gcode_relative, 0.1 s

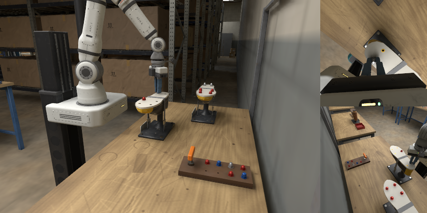R 386 100 197, 0 0 -100, 74 -68 0, 13. Camera 717 -894 442, -29 91 -30, 95 31 0

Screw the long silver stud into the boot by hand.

G91 G1 X0.0 Y0.0 Z0.0 A0.0 B0.0 C0.0 S23.0
